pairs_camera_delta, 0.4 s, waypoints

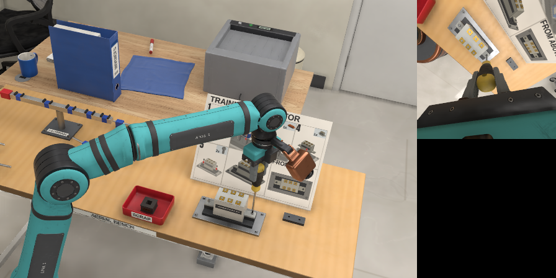R 145 102 1507, -5 77 63, 73 -40 55, 31. Camera 1230, 6 -78 -63

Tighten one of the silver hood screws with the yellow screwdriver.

position x=+2 y=+0 z=+1 rotation rx=-3.4 ry=+48.0 rz=+38.9 grip=-9
